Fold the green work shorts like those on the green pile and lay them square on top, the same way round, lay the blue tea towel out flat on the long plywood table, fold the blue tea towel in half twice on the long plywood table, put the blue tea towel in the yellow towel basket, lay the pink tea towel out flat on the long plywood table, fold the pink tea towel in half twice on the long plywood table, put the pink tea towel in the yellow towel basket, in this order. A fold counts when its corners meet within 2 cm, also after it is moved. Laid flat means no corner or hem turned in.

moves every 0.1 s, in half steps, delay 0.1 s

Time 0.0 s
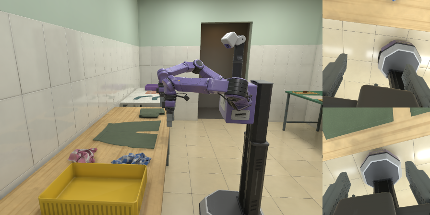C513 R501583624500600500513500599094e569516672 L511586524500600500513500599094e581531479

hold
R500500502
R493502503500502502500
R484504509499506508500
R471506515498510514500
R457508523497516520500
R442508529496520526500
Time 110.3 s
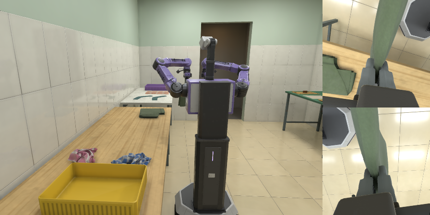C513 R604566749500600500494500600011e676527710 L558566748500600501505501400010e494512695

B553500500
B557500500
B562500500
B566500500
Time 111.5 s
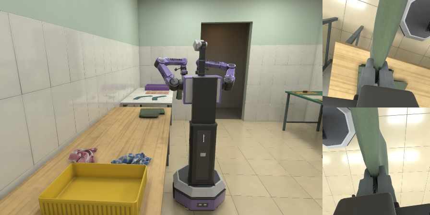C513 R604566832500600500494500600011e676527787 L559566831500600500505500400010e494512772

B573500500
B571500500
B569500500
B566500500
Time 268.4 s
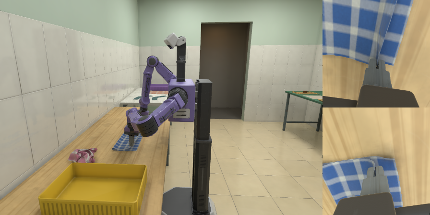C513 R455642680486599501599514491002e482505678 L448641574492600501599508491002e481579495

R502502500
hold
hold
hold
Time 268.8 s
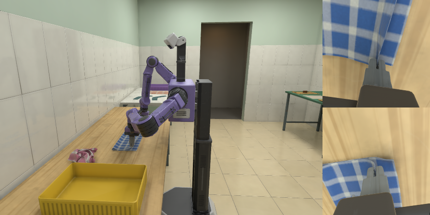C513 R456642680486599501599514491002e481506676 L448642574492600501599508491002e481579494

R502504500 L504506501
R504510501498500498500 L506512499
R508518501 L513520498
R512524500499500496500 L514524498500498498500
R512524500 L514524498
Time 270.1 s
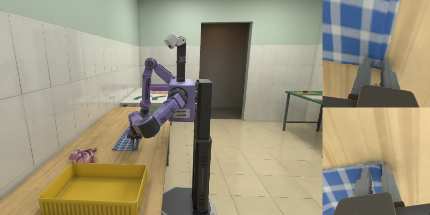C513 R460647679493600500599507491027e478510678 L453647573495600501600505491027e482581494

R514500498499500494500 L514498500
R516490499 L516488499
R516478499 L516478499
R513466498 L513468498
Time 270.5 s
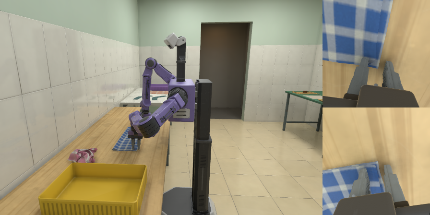C513 R463647679496600500600504491027e478509680 L456646573498600500600502491027e482580494

R508458499 L506460499e501490496
R502448500 L502448500
R498440502 L498440502
R496440501 L496440501
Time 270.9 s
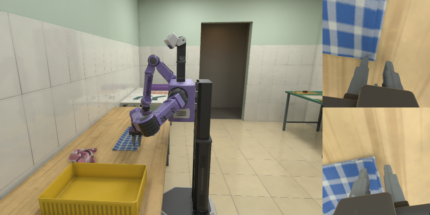C513 R464640679496600500600504491027e484504683 L457640573498600500600502491027e483578493

R496448499 L496448501
R498466500 L496464499
hold
hold
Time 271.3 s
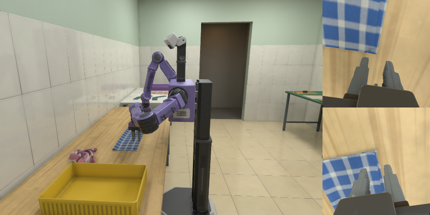C513 R463632679496600500600504491027e492499688 L456632573497600500600503491027e481575492

R500498500 L500498500
hold
hold
L496512501
L491526503
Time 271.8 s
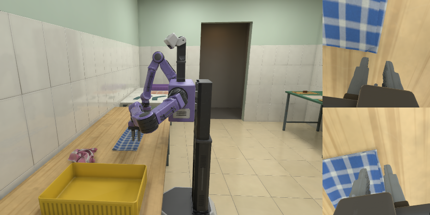C513 R463632679496600500600504491027e493498688 L456632573498600500600502491027e481574492

L485544506500500502500e501528506
L483556507501500504500
L485558506
L489554504501502504500
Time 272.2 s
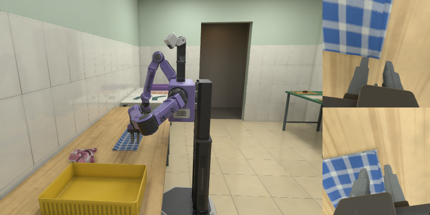C513 R463632679496600500600504491027e493498688 L454638574497600500600503491027e481577493

L494546501
L498538500
L500526498500500502500
L504518499
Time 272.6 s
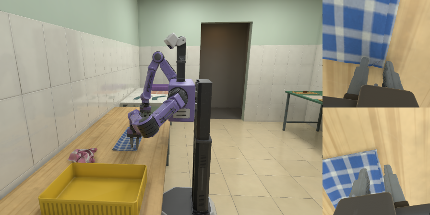C513 R463632679496600500600504491027e493498688 L453646574495600501599505491027e482581494

L509510495
L514506492
L518502491
L520502489
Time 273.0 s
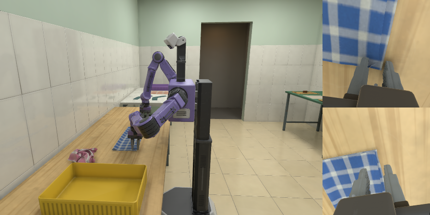C513 R463632679496600500600504491027e493498688 L454647573495600500599505491027e482581494

L520502489
L520502489
hold
L509500495
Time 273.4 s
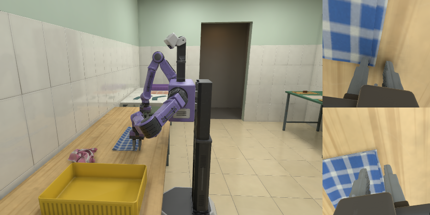C513 R463632679496600500600504491027e493498688 L457648571495600500599505491027e484580492

hold
hold
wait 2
L500504500
L500508500
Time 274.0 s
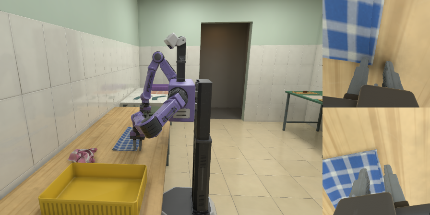C513 R463632679496600500600504491027e493498688 L458648571495600500599505491027e485580492

L500510500
L500510500
hold
hold
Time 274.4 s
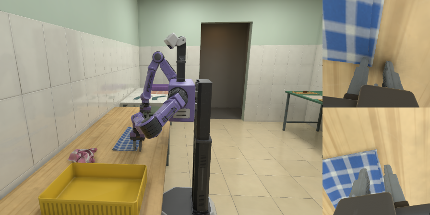C513 R463632679496600500600504491027e493498688 L458649571495600500599505491027e485580492

hold
R498498498500498500500 L504502499
R497498493500496498500 L508502499
R496496487500492498500 L511502498
R497494479500488498500e500500500 L513500498
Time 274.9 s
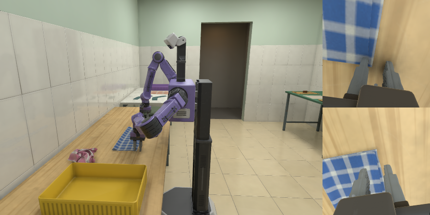C513 R463632679496600500600504492027e493498688 L458649571495600500599505491027e485580492

R495492469500484500500e501498496 L513490498e507502495
R495490461500478500500e501498492 L511480498
R492488450500472500500e498498487 L504476499500502500500
R492488442500468498500e496500487 L498478500500506500500
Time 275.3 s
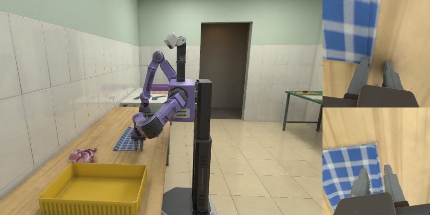C513 R462631674497600500600503501027e493498687 L460648571495600501599505491027e487580491

R491488434500464498500e493502485 L490476500500512500500
R490490429500462498500e489504484 L484472499500518500500
R488490425500460498500e485506481 L476462500500526500500
R489492423500460498503e483508481 L472454499500534500503
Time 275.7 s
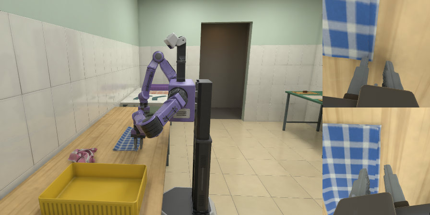C513 R461629665498600500598502518027e492498685 L459644571495600501599505486027e486579491

R490492419500460498500e481510479 L465450500500538500500
R490494419500460498500e477514478 L464452500500540500500
R490496417500460498500e476516476 L464458500500540500500
R490496417500460498500e474518475 L461466501500540500500
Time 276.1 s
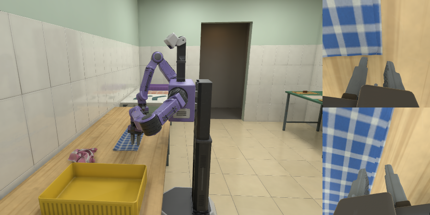C513 R459628652499600500591501541030e488500680 L453636570495600502594505465030e484576491

R490498415500460498500 L461476501500540500500
R489498413500460498500 L461486501500542500500
R489500411500460498500 L463494502500542500500
R489502411500462498500 L461498503502542500500
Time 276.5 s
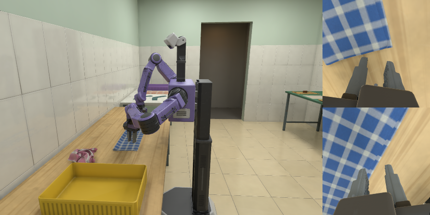C513 R457627639500600501580499560030e484503675 L448633571496600503584505445030e482575492

R491504409502462498500e469530458 L463500504502544500500
R492504407502464498500 L461500503502544500500
R492506405502464498500 L461500503502544502500
R492508403502464498503 L461500503502544502500e490514512
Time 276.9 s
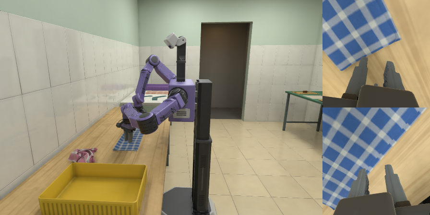C513 R456628626501600502568498573030e481506670 L442633571497600504571505430030e481575493

R495512402502464498500 L461502503502542502500
R495514400503464496500 L461502503502542500503
R495516400502464498500 L459502505502542500500
R495516398502464498500e476556441 L461504505502544500500
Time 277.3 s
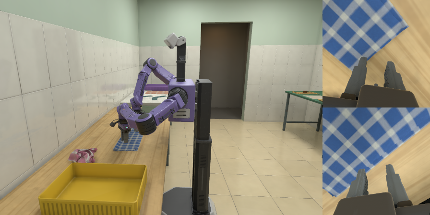C513 R454629611502600504553496585033e476512661 L436633572497600506553507415033e479577495

R497518396502464498500e470568448 L461504505502544502500
R499518400502464498500e464580461 L463506504502542502500
R498514427502474498500e459582491 L471504503500530502500
R499510457e454582522
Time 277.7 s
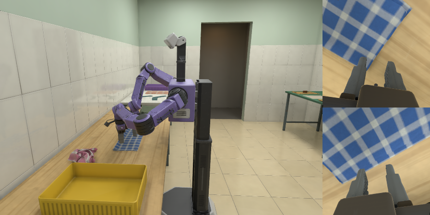C513 R454632595502600507535493593033e472522652 L430633572498600507531508405033e476579498

Re451584546
Re454588557 L498498502500502500500
Re459594560
Re467600553 L500500500
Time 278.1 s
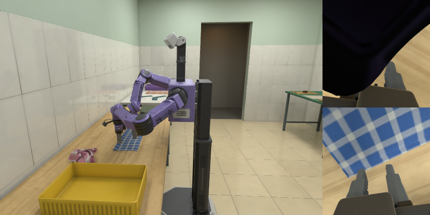C513 R454633590502600507529492595033e465535657 L428634573499600507524507403033e475579499

Re475602552
R498500500e482604544
R498506477500492500500e491592505 L491502503500510500500
R497512449502482500500e505572460 L479504503500524500500
